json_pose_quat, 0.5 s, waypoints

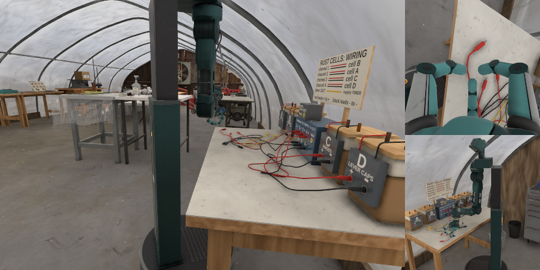R 298 321 54, 50 18 -85, 69 -67 26, 25, tips 0 -21 136, 18 10 137, -18 11 136. Base. Camera -248 -925 327, 32 92 -25, 95 -32 2
{"arm": {"position": [0.298, 0.321, 0.054], "rotation": [0.025, 0.873, 0.403, 0.274], "gripper": 0.025, "thumb": [0.000, -0.021, 0.136], "index": [0.018, 0.010, 0.137], "middle": [-0.018, 0.011, 0.136]}, "base": [0.000, 0.000, 0.000]}

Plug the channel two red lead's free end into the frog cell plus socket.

{"arm": {"position": [0.305, 0.317, 0.041], "rotation": [0.027, 0.876, 0.396, 0.274], "thumb": [0.000, -0.020, 0.136], "index": [0.019, 0.011, 0.137], "middle": [-0.019, 0.011, 0.136]}}
